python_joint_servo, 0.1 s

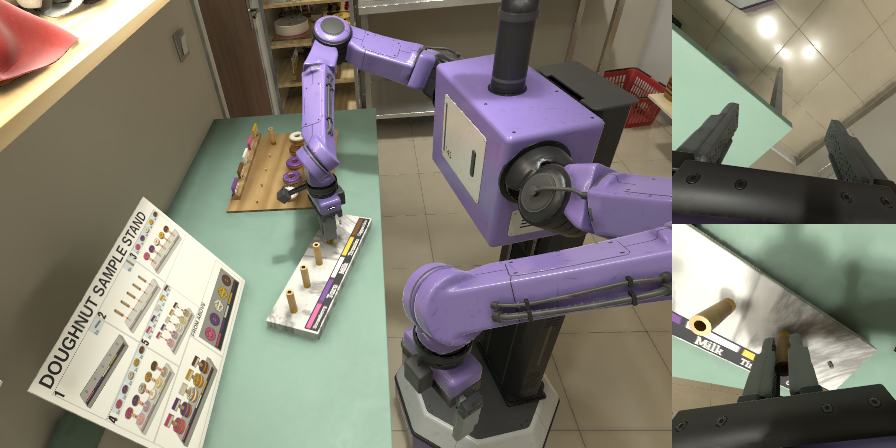R joints 113 29 60 115 -57 -78 -92, 413 -73 61, 0 0 -100, 21 -98 0, 15. L joints 31 125 146 127 89 89 -172, 334 440 171, 0 0 -100, -34 94 0, 94. Torso joints 778. Base. Camera 472 741 780, -7 -76 -65, -98 18 -10
right.servo_j([1.972, 0.514, 1.043, 2.008, -0.987, -1.354, -1.610])
right.gripper.move(0.015)
left.servo_j([0.549, 2.179, 2.544, 2.216, 1.552, 1.556, -3.000])
left.gripper.move(0.094)
torso.move(0.778)
base.move(0.000, 0.000, 0.000)

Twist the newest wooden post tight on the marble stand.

right.servo_j([2.060, 0.463, 0.954, 2.006, -0.945, -1.256, -1.057])
right.gripper.move(0.009)
left.servo_j([0.548, 2.178, 2.545, 2.215, 1.552, 1.557, -3.001])
